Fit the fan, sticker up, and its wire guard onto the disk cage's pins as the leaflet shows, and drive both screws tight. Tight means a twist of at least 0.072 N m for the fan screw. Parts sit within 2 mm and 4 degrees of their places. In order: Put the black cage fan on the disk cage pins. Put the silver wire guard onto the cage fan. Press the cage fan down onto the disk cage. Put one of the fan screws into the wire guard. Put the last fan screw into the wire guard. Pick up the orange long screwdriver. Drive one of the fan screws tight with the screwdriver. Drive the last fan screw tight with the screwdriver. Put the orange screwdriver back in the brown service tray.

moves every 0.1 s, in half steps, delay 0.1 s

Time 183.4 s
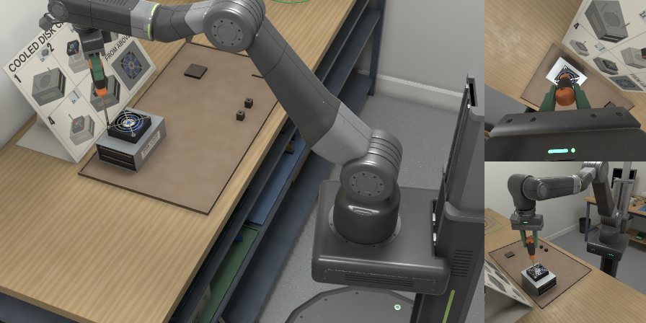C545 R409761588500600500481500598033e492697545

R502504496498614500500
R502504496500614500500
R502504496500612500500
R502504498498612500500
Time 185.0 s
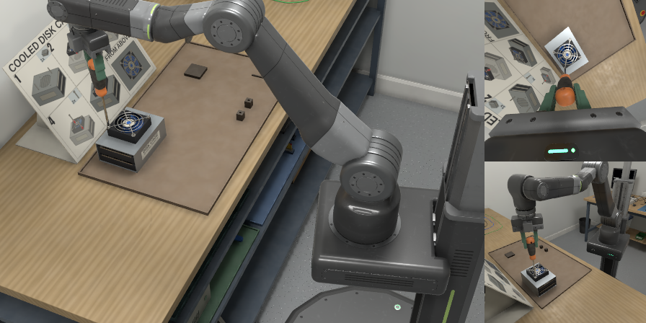C545 R409761587500600500557500418033e491697545

R502502498500500500500
R502498498
R502492498500496500500
R502488498500482500500
R504488498500462500500
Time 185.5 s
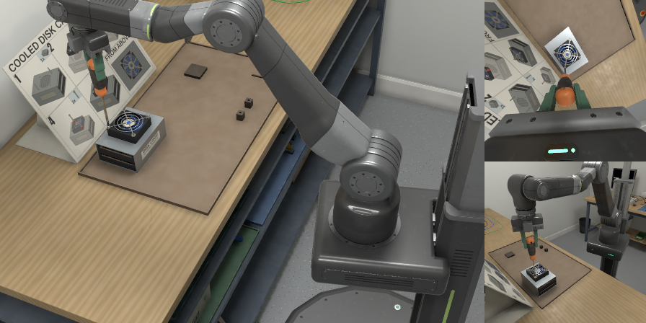C545 R409760587500600500559500419033e491697545

R504494498500428500500
R502496500500398500500
R502498500500384500500
R504498500500380500500
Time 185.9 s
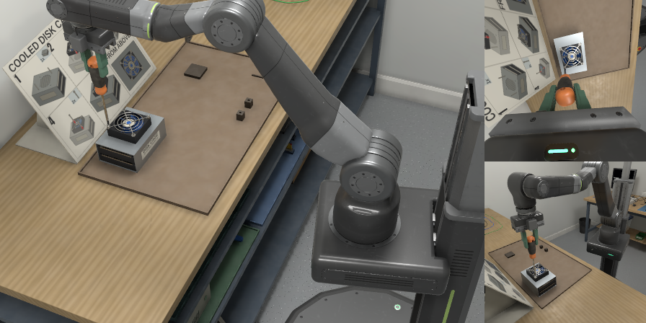C545 R409760587500600500590500456033e491697545

R504498500500380500500
R504496500500380500500
R502498500500380500500
R502498500500380500500
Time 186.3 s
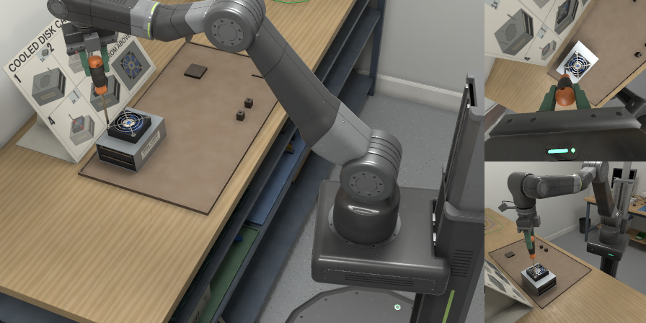C545 R409760587500600500591500541033e492697545

R502498500500380500500
R502498500500378500500
R502498500500378500500
R502498500500380500500
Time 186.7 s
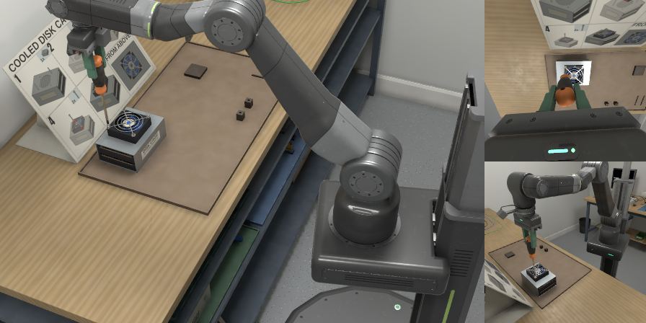C545 R409760588500600500514500599033e492697545

R502498498500380500500
R500498498502380500500
R500498498502380500500
R502498500500380500500
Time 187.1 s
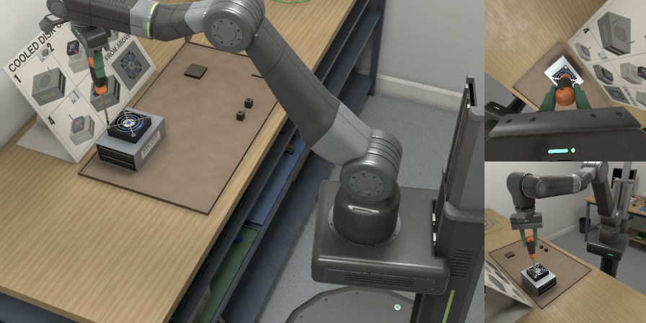C545 R409760588500600500440500580033e491697545

R502498500500380500500
R502498498500380502500
R500498496500380500500
R502498498500384500500
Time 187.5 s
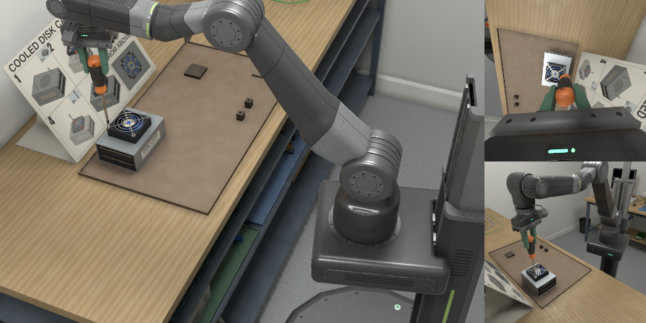C545 R409760588500600500400500493033e491697545

R502500498500410500500
R502500500500444500500
R502502498500472500500
R502506498500494500500
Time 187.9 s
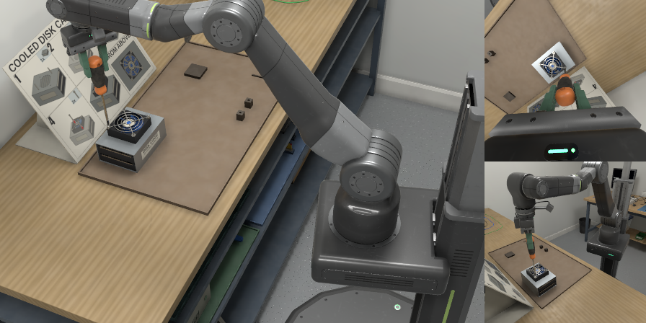C545 R409760588500600500420500440033e491698545

R502508498500516502500
R502506500500538500500
R502504500500572500500
R502504500500604500500
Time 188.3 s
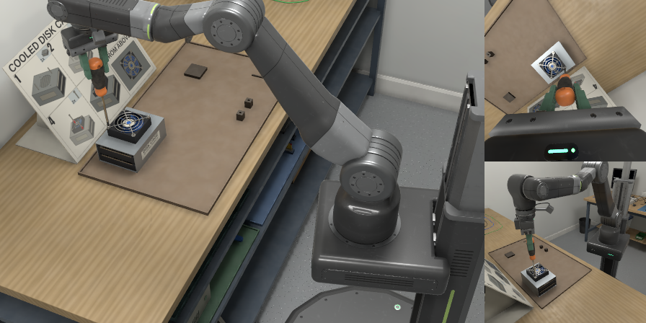C545 R409761588500600500413500450033e491697545

R504504500500618500500
R504504500500622500500
R504504498500622500500
R502504498500622500500
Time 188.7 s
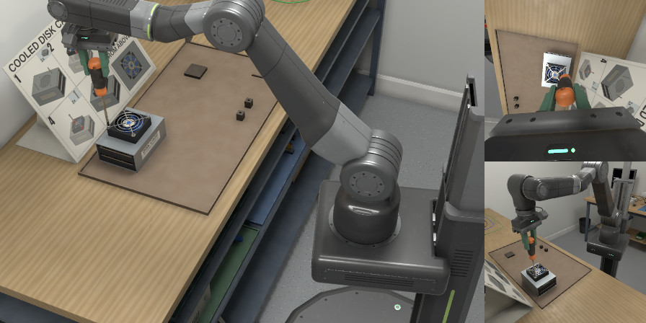C545 R409761588500600500408500539033e491697545

R502504498498622500500
R502504500498622500500
R504504498498622500500
R504504498500622500500
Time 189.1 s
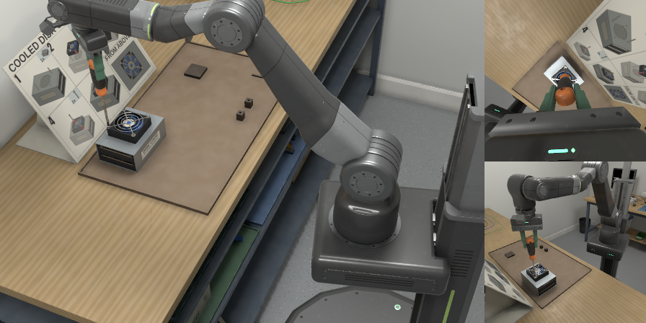C545 R409761588500600500462500592033e491697545

R504504496500620500500
R502504498500620500500
R502504498498622500500
R502504498498622500500
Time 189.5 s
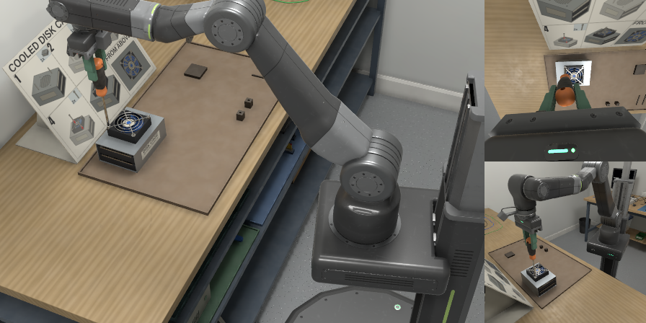C545 R409761587500600501547500588033e492697545

R502504498500622500500
R502504496500622500500
R502504498500622500500
R502504498500622500500
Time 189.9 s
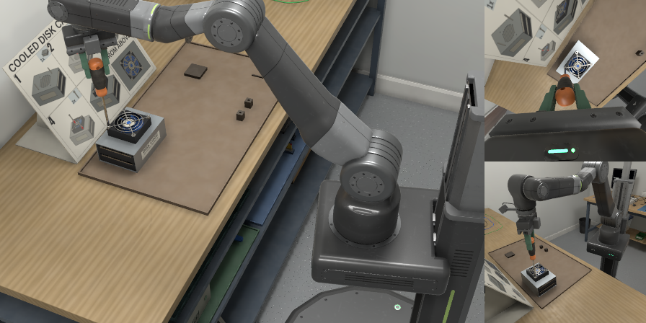C545 R409761587500600500598500518033e491697545

R502504498500622500500
R502504498500616500500
R502504498500590500500
R502504500500558500500
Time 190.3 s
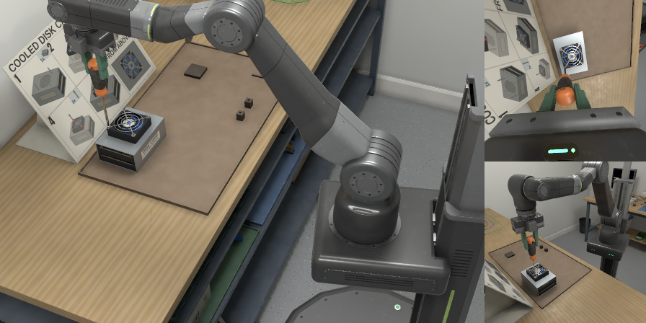C545 R409761587500600500571500430033e491697545

R502504500500528500500
R502504500500510500500
hold
hold
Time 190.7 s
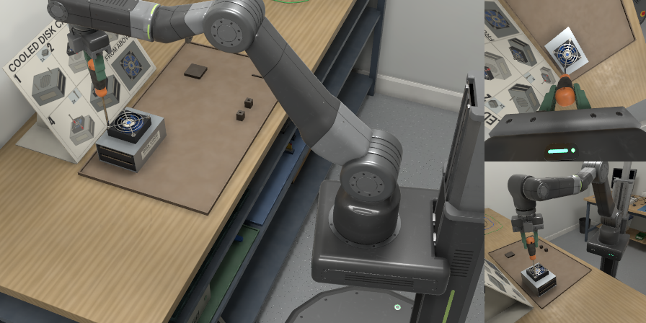C545 R409761587500600500557500418033e491697545

R502498498
R502492498500498500500
R502488498500482500500
R504488500500462500500
R504494500500428500500
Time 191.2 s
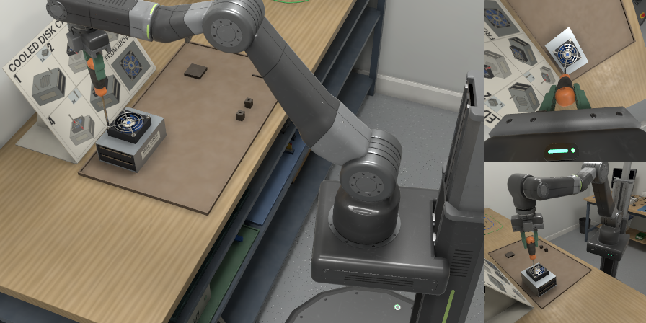C545 R409760587500600500564500424033e491697545

R504496500500398500500
R502498498500382500500
R502498498500380500500
R502498500500380500500
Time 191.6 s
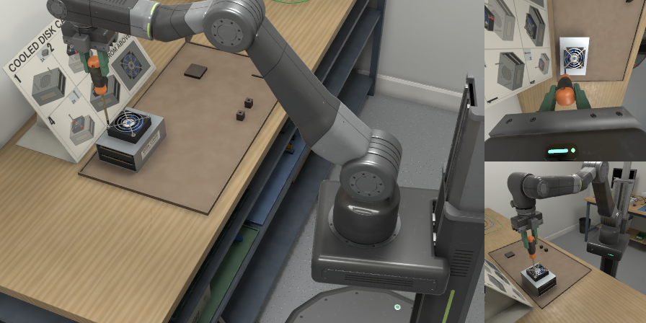C545 R409760587500600500597500477033e492697545

R504498500500380500500
R504498500500380500500
R502498500500380500500
R502498500500380500500
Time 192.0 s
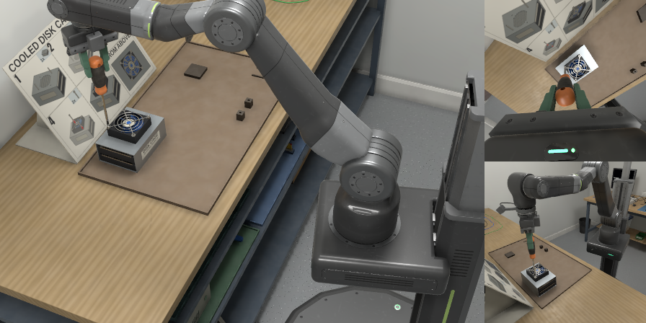C545 R409760587500600500572500569033e492697545

R502498500500380500500
R502496500500380500500
R502498500500378500500
R502498500502378500500
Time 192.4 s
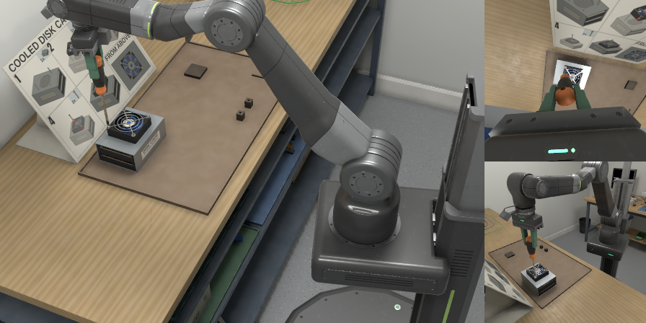C545 R409760588500600500503500600033e492697545

R502498500502380500500
R500498498500380500500
R500498498500380500500
R500498498500380500500
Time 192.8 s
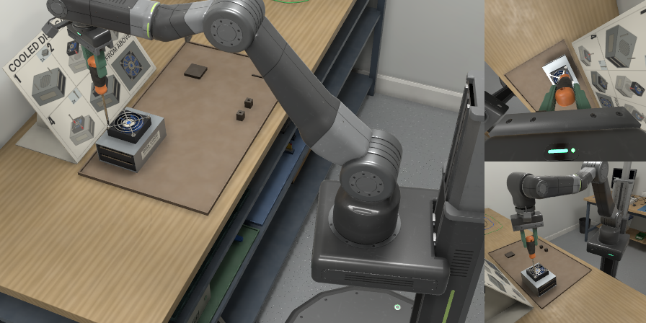C545 R409760588500600500424500565033e491697545

R502498498500380500500
R502498498500380500500
R502498498500384502500
R502498498500410502500
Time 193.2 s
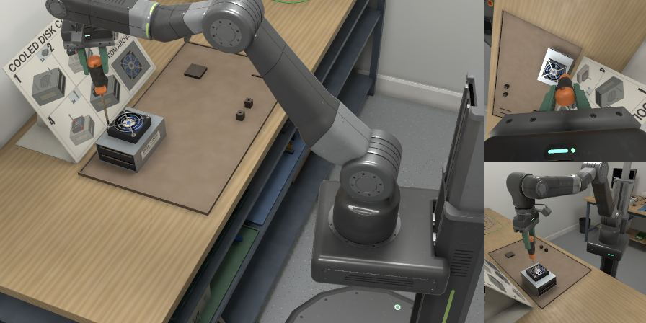C545 R409760588500600500404500471033e491697545

R502500498500444500500
R502504498500474500500
R502508498500494500500
R502506500500516500500
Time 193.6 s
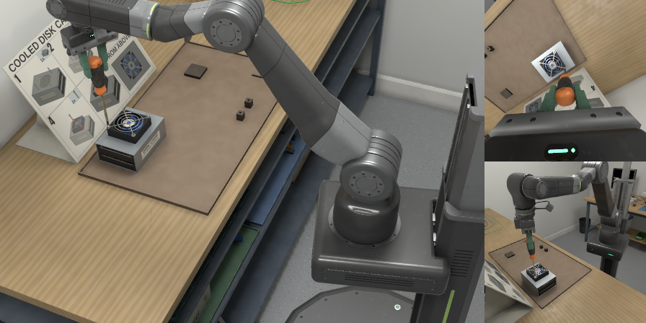C545 R409761587500600500421500439033e491697545

R502506500500538500500
R502504500500572500500
R504504500500602500500
R502504500500618500500
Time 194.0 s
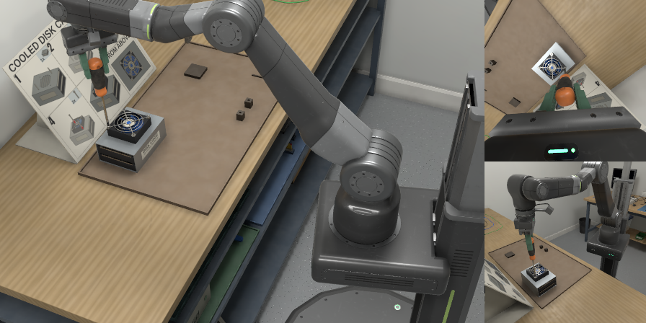C545 R409761588500600500404500474033e491698545

R502504498500622500500
R502504498500622500500
R504504498500622500500
R504504500498622500500
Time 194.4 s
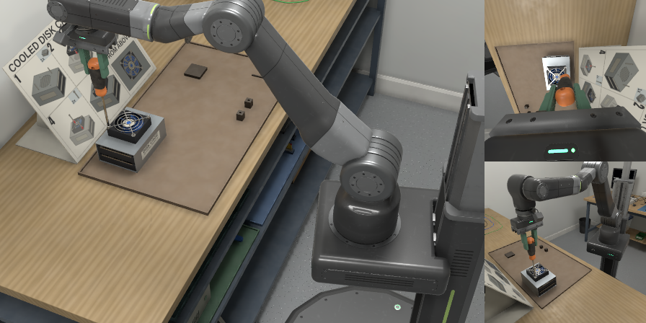C545 R409761588500600501413500549033e491698545

R504504500498622500500
R502504498498622500500
R502504496500622500500
R502504496500622500500
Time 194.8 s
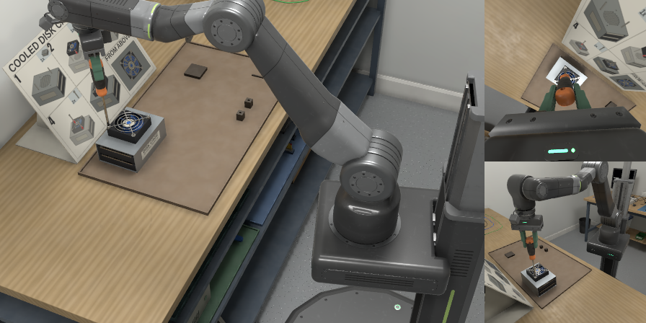C545 R409761588500600500494500600033e491697545

R502504498500622500500
R502504498498622502500
R502504498498622502500
R502504498500622500500
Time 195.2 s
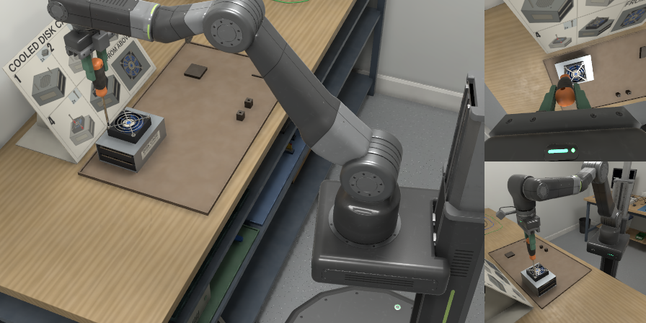C545 R409761588500600500566500575033e491697545

R502504496500622500500
R502504498500622500500
R502504498500620500500
R500504498498622500500
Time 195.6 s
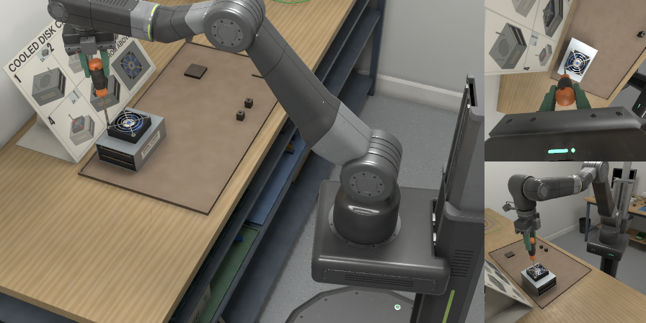C545 R409761587500600500600500496033e492697545

R500504498500616500500
R502504498500590500500
R502504498500558502500
R502504498500528502500
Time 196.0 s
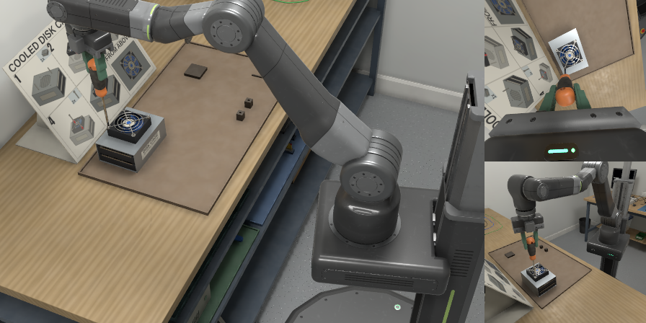C545 R409761587500600500567500426033e491697545

R502504498500510500500
hold
hold
R502498500
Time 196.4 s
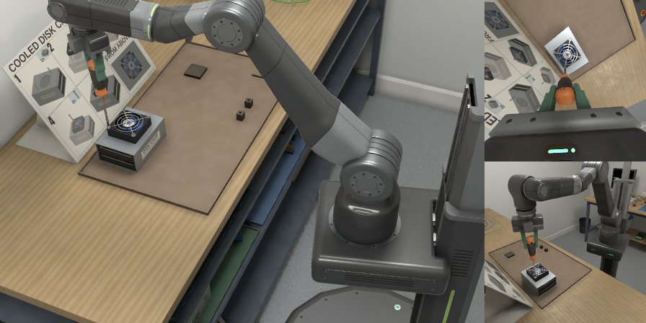C545 R409761587500600500557500418033e491697545

R502492500498498500500
R502490498500482500500
R502488498500462500500
R504492498500428500500
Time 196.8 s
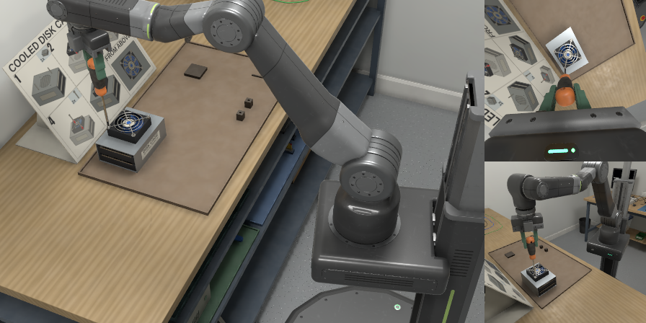C545 R409760587500600500568500426033e491697545

R504496500500398500500
R504498500500382500500
R502498500500380500500
R502498500500380500500
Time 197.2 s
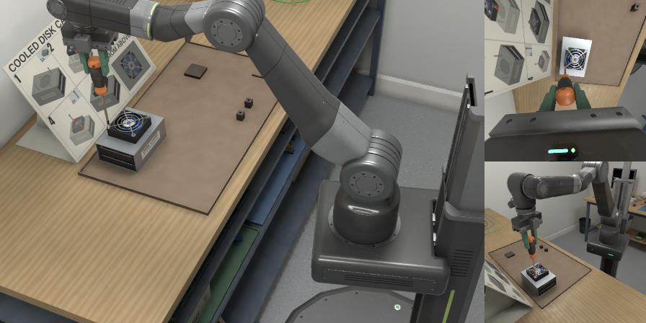C545 R409760587500600500600500499033e492697545

R502498500500380500500
R504498500500380500500
R504498500500380500500
R502498500500380500500
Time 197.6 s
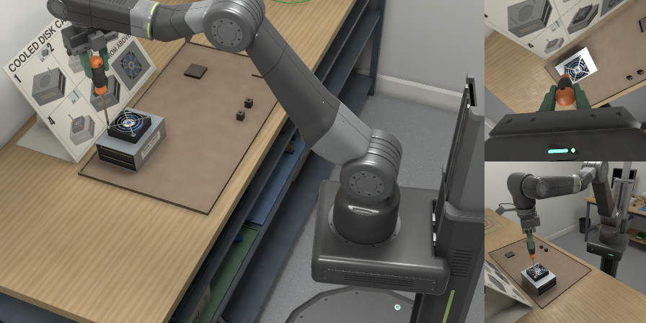C545 R409760588500600500572500569033e492697545

R502498500500380500500
R502498500500380500500
R502498498500380500500
R500498498500378500500
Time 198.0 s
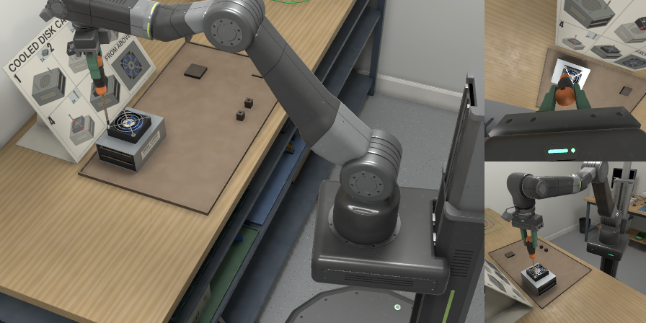C545 R409760588500600500492500600033e492697545

R500498500500378500500
R502498500500380502500
R502498500500380502500
R502496498502380500500
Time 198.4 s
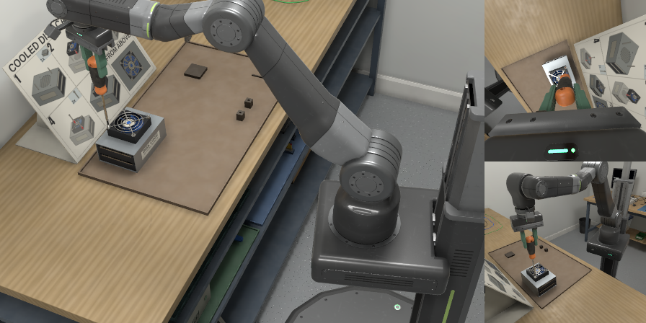C545 R409760588500600500412500547033e491697545

R500498498502380500500
R500498496500380500500
R502498498500384500500
R502498498500412500500
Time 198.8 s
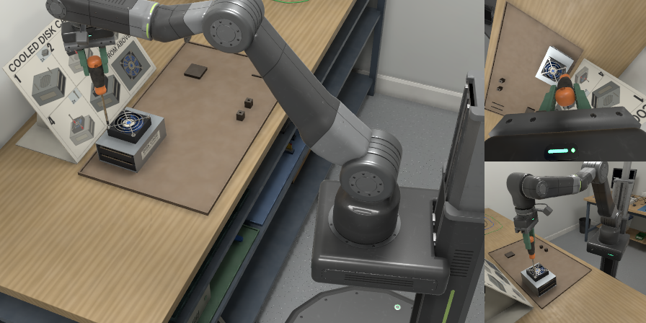C545 R409760588500600500404500472033e491698545

R502500498500444500500
R502504498500472500500
R502508498500494500500
R502508500500516500500
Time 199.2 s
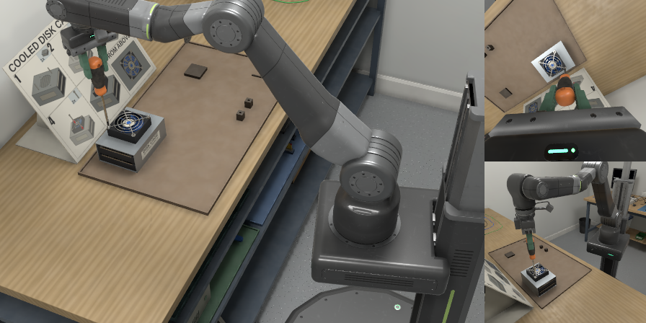C545 R409761588500600500421500439033e491698545

R502506500500538500500
R504504500500572502500
R504504500500604500500
R502504500500618500500
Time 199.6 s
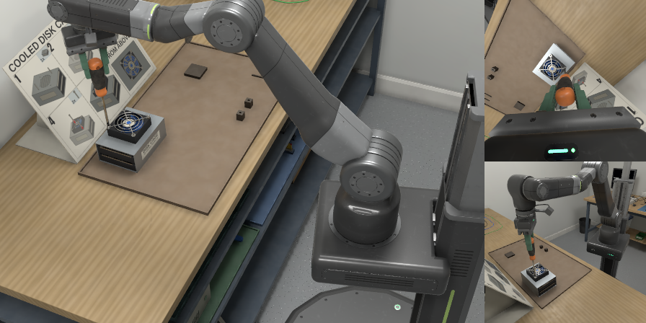C545 R409761588500600500401500484033e491697545

R502504500500622500500
R504504498500622500500
R504504498500622500500
R502504498500622500500
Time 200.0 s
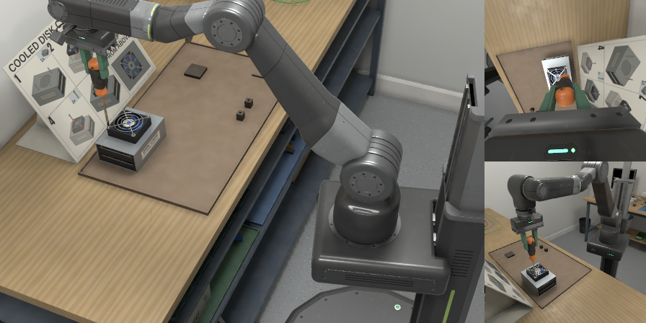C545 R409761588500600500419500558033e491697545

R502504500498622500500
R502504500498622500500
R504504498500622500500
R504504496500622500500
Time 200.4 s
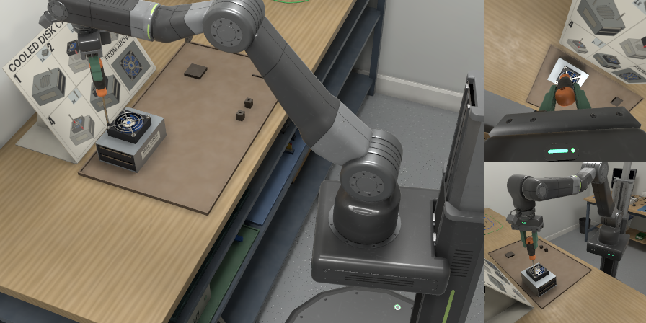C545 R409761588500600500505500600033e491697545

R504504498500622500500
R502504498498622500500
R502504498498622500500
R502504496500622500500
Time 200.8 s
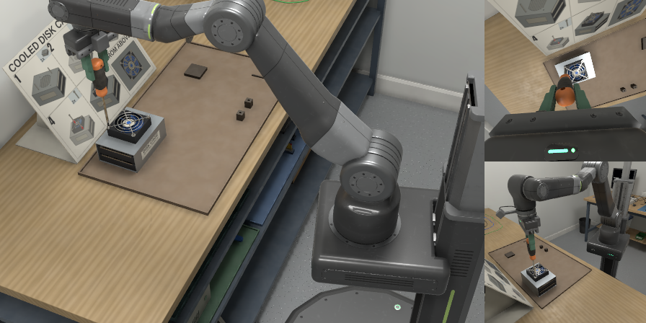C545 R409762588500600500581500559033e491697545

R502504496500622500500
R502504498500622500500
R502504498498622500500
R500504498498622500500
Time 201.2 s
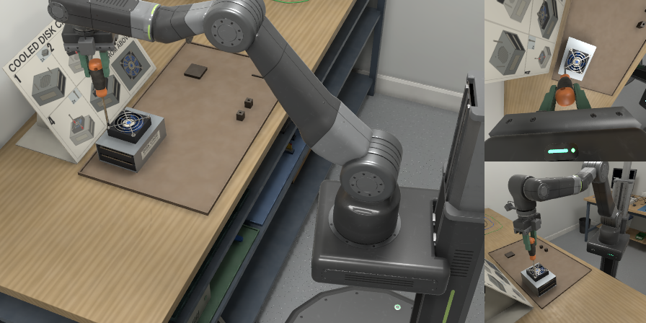C545 R409762587500600500597500474033e492697545

R500504498500616500500
R502504498500590500500
R502504498500558500500
R502504500500530500500
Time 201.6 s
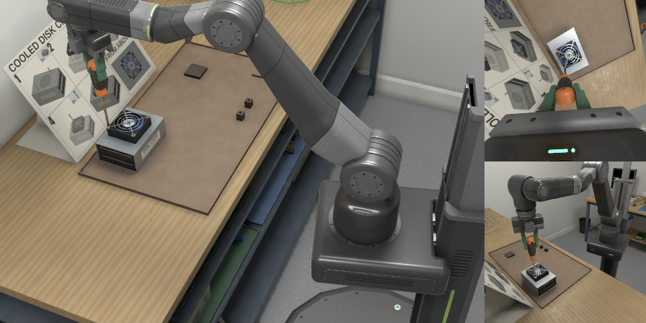C545 R409762587500600500561500421033e491697545

hold
hold
R502498498
R502492498500498500500
R502488498500482500500
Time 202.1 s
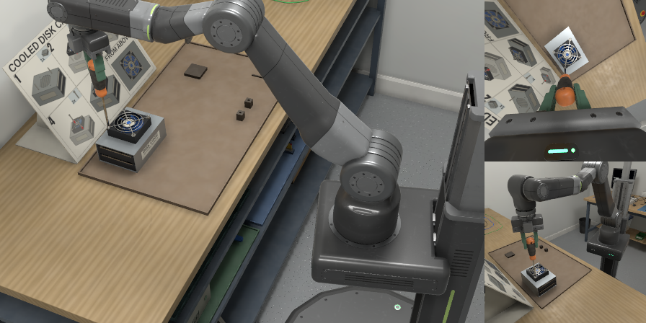C545 R409761587500600500557500418033e491698545

R504488498500462502500
R504494500500428502500
R504496500500396500500
R504498500500382498500
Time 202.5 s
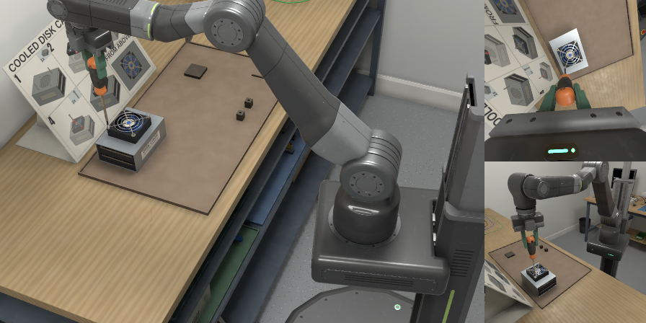C545 R409760587499600500579501438033e492697545

R504498498500380500500
R502498500500380500500
R502496500500380500500
R502498500500380500500
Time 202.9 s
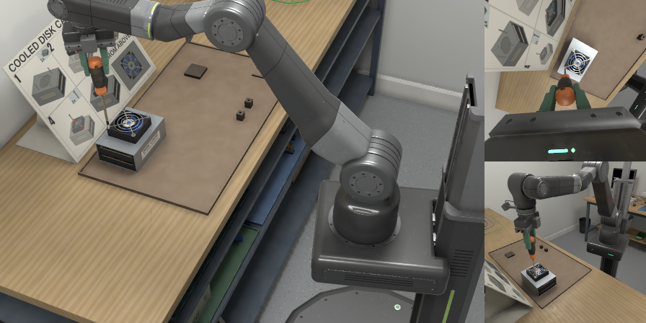C545 R409760587500600500595500532033e492697545

R504498500500380500500
R504498500500380500500
R502498500500380500500
R500498500500380500500
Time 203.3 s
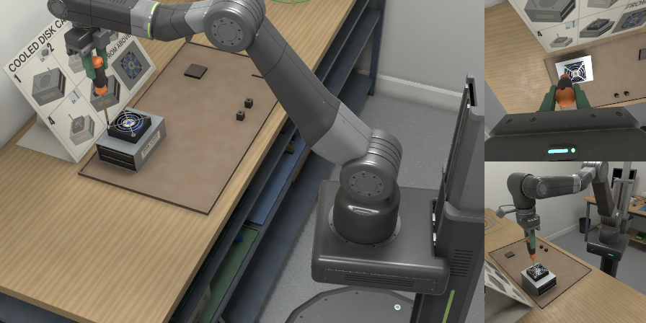C545 R409760588500600500545500589033e492697545

R500498500502380500500
R502498500502380502500
R502498498500380500500
R502498500500380500500
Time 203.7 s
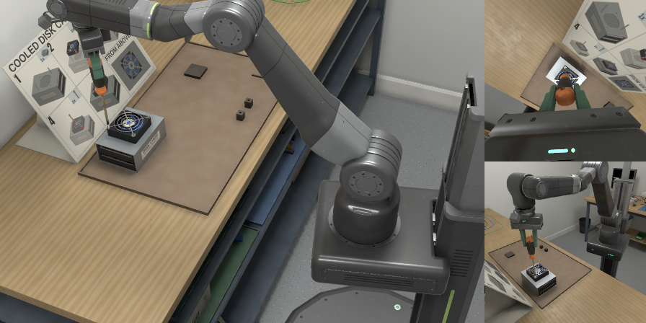C545 R409760588500600500449500586033e491697545

R500498498500380500500
R502498498500380500500
R502498498500378500500
R500498498500378500500
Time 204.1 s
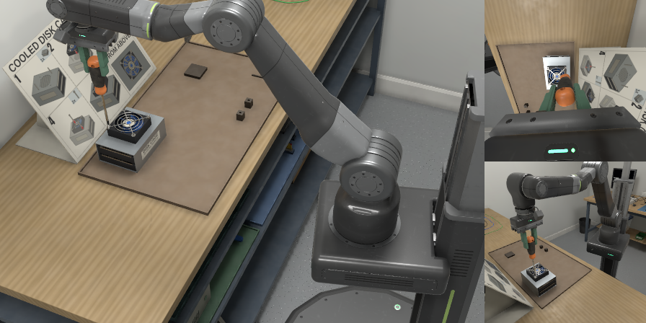C545 R409760588500600500403500526033e491697545

R500498498500384502500
R502500498500412502500
R504500498500444500500
R502502498500472500500
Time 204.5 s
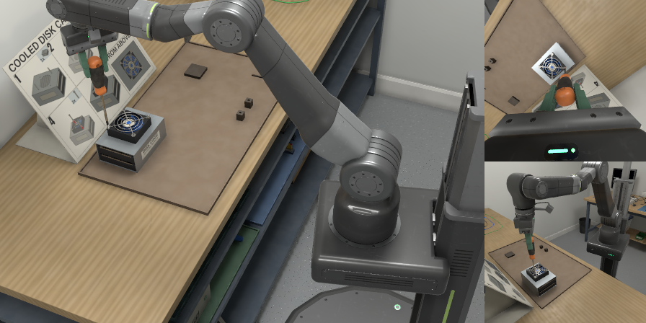C545 R409760588500600500414500449033e491697545

R502506500500494500500
R502508500500516500500
R502506500500538500500
R502504498500574500500
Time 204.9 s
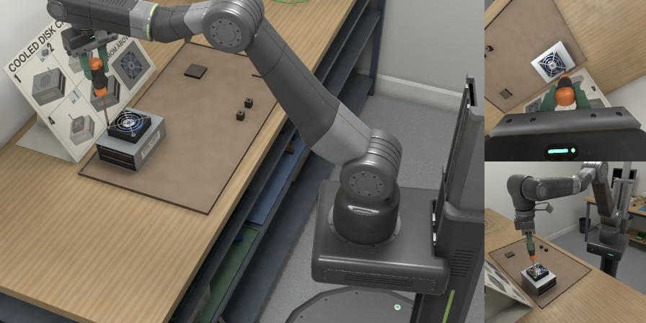C545 R409762588500600500418500442033e491698545

R502504498500604500500
R502504500500618500500
R502504500500622500500
R504504500500622500500
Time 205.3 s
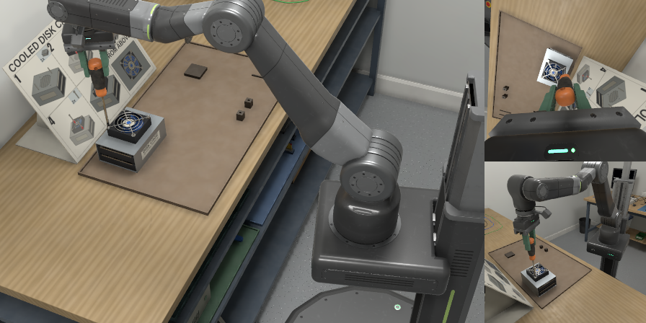C545 R409762588500600500400500506033e491698545

R504504498500622500500
R504504498500622500500
R502504498500622500500
R502504498500622500500
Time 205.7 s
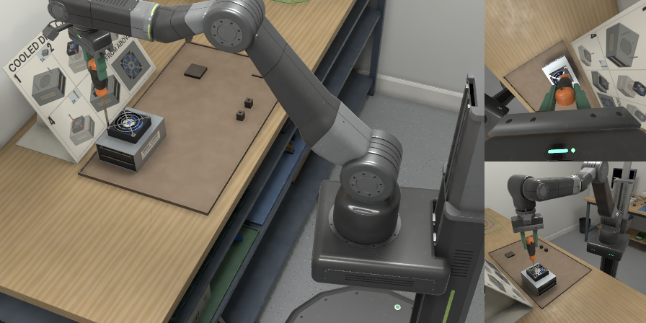C545 R409762588500600500451500587033e491697545

R502504498500622500500
R504504498500622500500
R504504498500622500500
R502504498500622500500
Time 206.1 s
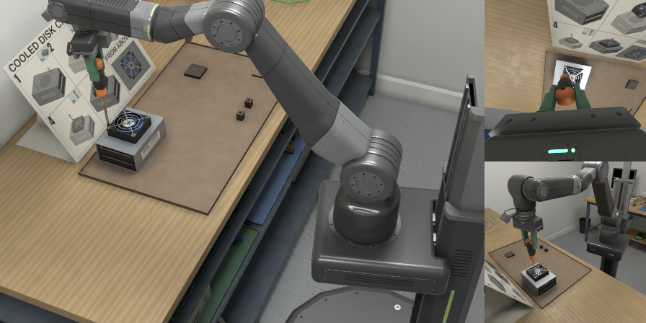C545 R409762588500600500527500596033e491697545

R502504498498622500500
R502504498500622500500
R502504498500622500500
R502504498500622500500
